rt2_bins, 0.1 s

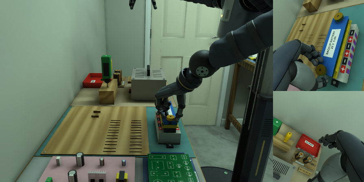R 485 -156 437, 0 0 -100, 100 0 0, 96, tips 15 -12 123, 21 106 124, 4 106 125, -13 107 122, -28 104 102. L 371 370 100, 0 0 -100, -73 68 0, 32, tips 15 -23 125, 24 -70 125, 6 -70 125, -10 -40 66, -22 -39 59. Base. Camera 443 1026 430, 6 -93 -35, -100 -6 1

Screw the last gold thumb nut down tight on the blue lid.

0 128 128 128 128 128 128 0 128 128 128 128 128 128 128 128 128 128 128 128 128 128 128 128 128 128 128 128 141 175 128 126 128 128 130 128 128 129 128 128 128 128 128 128 128 128 128 128
